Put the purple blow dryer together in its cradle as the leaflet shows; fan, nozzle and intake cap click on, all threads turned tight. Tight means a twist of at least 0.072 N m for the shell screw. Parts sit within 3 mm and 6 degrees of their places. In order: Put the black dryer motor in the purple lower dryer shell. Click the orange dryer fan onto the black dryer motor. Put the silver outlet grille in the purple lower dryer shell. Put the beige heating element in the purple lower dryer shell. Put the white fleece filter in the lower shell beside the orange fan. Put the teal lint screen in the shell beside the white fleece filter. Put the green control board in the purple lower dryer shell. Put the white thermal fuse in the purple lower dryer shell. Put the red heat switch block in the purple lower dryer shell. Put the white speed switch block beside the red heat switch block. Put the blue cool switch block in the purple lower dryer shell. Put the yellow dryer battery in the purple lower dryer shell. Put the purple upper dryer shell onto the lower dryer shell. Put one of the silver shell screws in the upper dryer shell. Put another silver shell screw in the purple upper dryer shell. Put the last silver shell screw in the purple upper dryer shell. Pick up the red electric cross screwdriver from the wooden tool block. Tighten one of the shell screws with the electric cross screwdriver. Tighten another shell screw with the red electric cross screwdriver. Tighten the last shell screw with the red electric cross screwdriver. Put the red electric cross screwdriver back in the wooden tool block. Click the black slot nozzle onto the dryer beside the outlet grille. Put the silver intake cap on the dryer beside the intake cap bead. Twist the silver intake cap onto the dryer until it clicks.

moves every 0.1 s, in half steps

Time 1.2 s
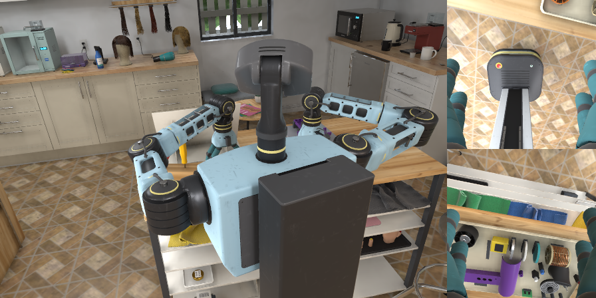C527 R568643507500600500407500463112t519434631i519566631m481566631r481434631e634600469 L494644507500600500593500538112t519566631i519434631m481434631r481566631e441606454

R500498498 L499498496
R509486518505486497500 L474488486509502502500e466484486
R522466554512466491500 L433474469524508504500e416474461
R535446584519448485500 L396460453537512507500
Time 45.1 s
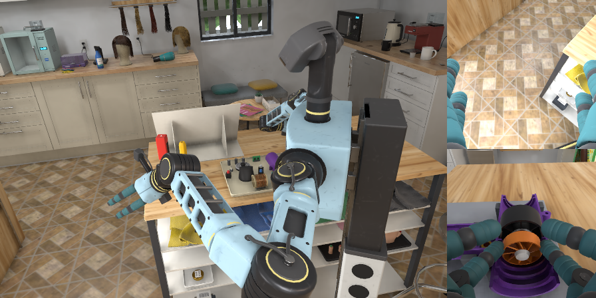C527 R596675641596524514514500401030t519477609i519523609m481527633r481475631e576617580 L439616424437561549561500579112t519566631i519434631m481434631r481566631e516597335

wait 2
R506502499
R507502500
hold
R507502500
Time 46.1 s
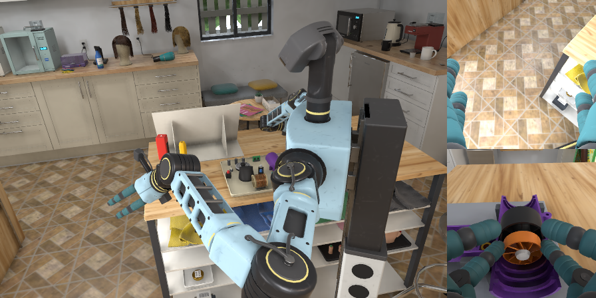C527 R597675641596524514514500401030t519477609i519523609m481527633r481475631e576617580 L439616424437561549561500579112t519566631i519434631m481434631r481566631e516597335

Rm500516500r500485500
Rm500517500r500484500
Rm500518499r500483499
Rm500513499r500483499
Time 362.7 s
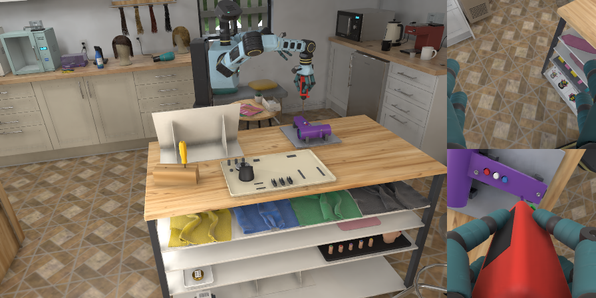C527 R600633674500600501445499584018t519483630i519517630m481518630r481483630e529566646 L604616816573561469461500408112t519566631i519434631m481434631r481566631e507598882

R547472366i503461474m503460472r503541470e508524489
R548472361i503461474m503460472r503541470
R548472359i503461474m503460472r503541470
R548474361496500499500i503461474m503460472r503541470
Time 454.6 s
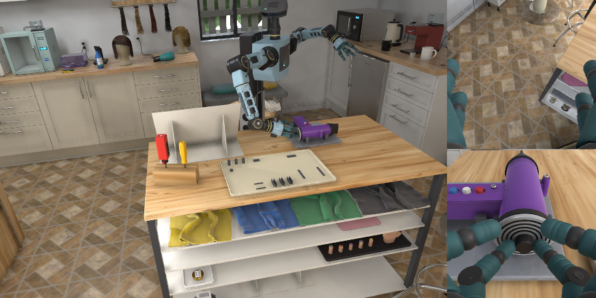C527 R582676638594530517518500402030t518477609i519523609m481520633r481486633e512593661 L696616786555561443428500431112t519566631i519434631m481434631r481566631e633598885

R503498503
R505498502
hold
hold
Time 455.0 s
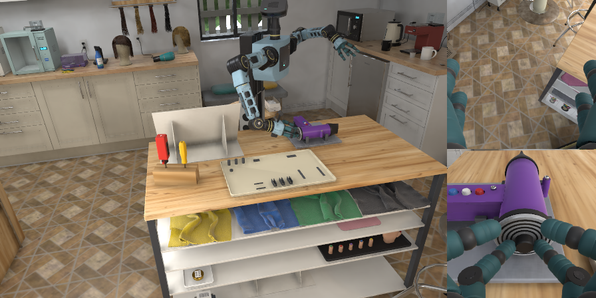C527 R583676638594530517518500402030t518477609i519523609m481520633r481486633e512593661 L696616786555561443428500431112t519566631i519434631m481434631r481566631e633598885

hold
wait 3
R500500500
hold
hold
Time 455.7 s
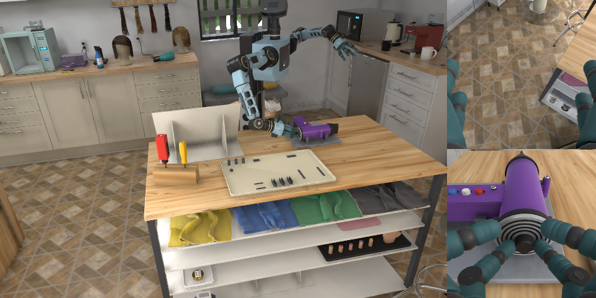C527 R583676638594530517518500402030t518477609i519523609m481520633r481486633e512593661 L696616786555561443428500431112t519566631i519434631m481434631r481566631e633598885

R502500499
R504500500
R507500502
R510498503
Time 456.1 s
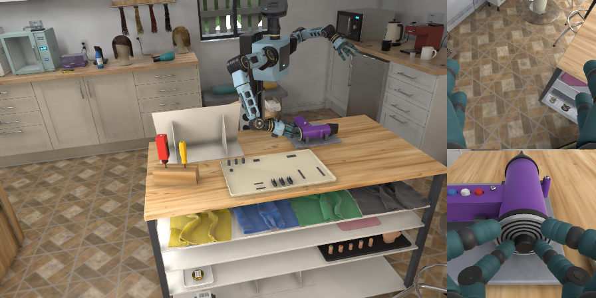C527 R583676638594530517518500402030t519477609i519523609m481519633r481486633e512593661 L696616786555561443428500431112t519566631i519434631m481434631r481566631e633598885

R510498503
R512498504
R514498503
R517498504
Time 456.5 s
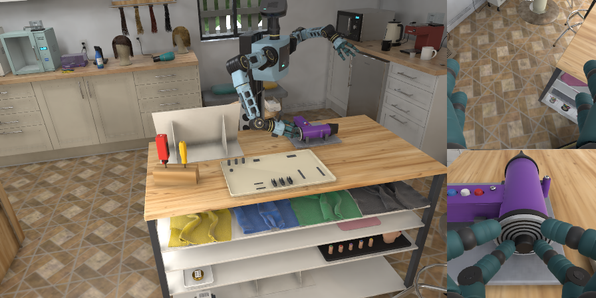C527 R583676638594530517518500402030t519477609i519523609m481520633r481486633e512593661 L696616786555561443428500431112t519566631i519434631m481434631r481566631e633598885

R519498506
R521498505
R521498505
Rr500508498
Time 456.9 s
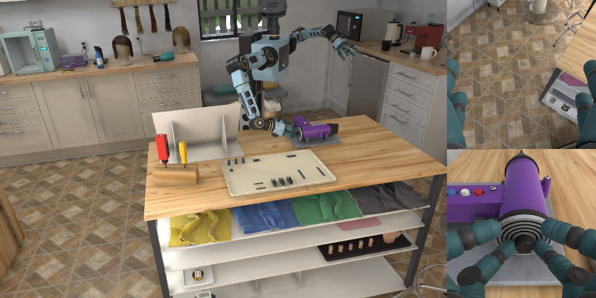C527 R583676638594531517518500402030t518477609i519523609m481520633r481486633e512593661 L695616786555561443428500431112t519566631i519434631m481434631r481566631e633598885

hold
hold
R514498503
R509498501
R503498501
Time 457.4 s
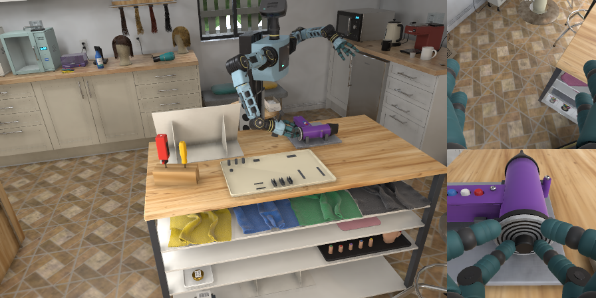C527 R583676638594531517518500402030t518477609i519523609m481520633r481486633e512593661 L696616786555561443428500431112t519566631i519434631m481434631r481566631e633598885

R498498501
hold
R500500500
hold
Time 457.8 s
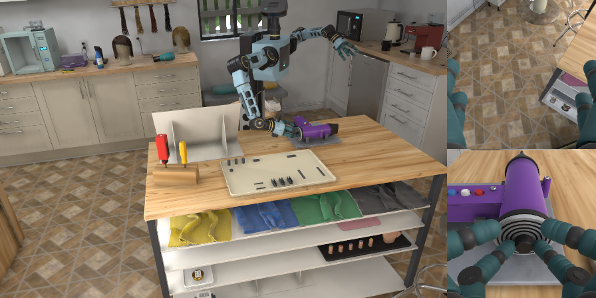C527 R583676638594530517518500402030t518477609i519523609m481520633r481486633e513593661 L696616786555561443428500431112t519566631i519434631m481434631r481566631e633598885

hold
hold
R496498501
R491498499
R487500499
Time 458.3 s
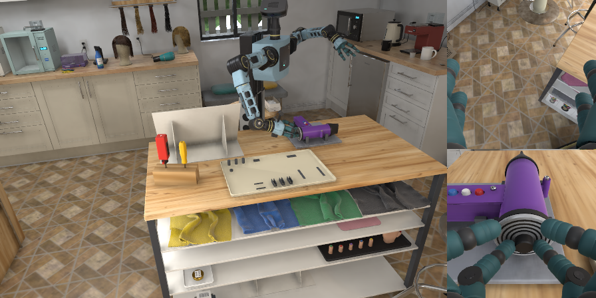C527 R583676638594530517518500402030t519477609i519523609m481520633r481486633e512593661 L696616786555561443428500431112t519566631i519434631m481434631r481566631e633598885

R484500497
R482500498
R483500500
R487498500
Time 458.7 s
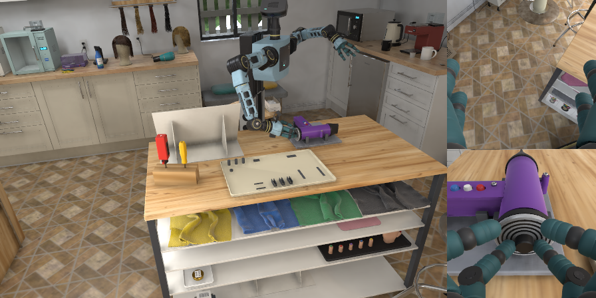C527 R580677638594530517518500402030t518477609i519523609m481520633r481486633e512593661 L696616786555561443428500431112t519566631i519434631m481434631r481566631e633598885

hold
hold
hold
R503500501
R507500502
